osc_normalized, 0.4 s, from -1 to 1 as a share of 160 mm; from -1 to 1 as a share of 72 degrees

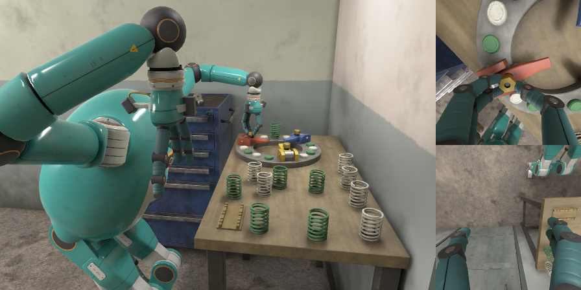R 328 -418 1069, 0 0 -100, 0 100 0, 126, tips 0 -75 146, 12 74 147, -12 74 147. L 402 488 891, -5 3 -100, 75 -66 -6, 17, tips 0 17 145, 12 -19 146, -12 -14 146. Base. Camera 503 -920 1287, -17 93 -31, 98 17 -2

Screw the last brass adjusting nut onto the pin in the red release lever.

[0.000, 0.000, 0.000, 0.000, 0.000, 0.000, -1.00, 0.000, 0.000, 0.000, 0.000, 0.000, 0.000, 0.000, 0.000, 0.000, -0.013, 0.001, 0.000, -0.001, 0.003, -0.712, 0.97, 0.000, 0.000, 0.000, 0.000, 0.000, 0.000, 0.000, -0.008, 0.006, 0.000, 0.000, 0.000]
